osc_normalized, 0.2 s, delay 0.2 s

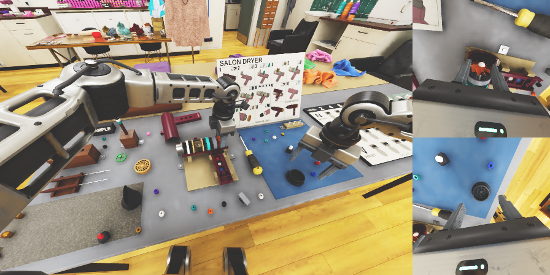R 353 -304 85, 0 0 -100, -71 -70 0, 75. L 483 -45 56, 0 0 -100, -97 -25 0, 44. Base. Head 1 47. Camera 120 2 456, 68 2 -73, 2 -100 0

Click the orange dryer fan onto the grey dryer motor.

[0.000, 0.000, 0.000, 0.000, 0.000, 0.000, -0.37, -0.014, 0.049, 0.000, 0.000, 0.000, 0.000, 0.44, 0.001, -0.001, -0.001, 0.000, 0.000]
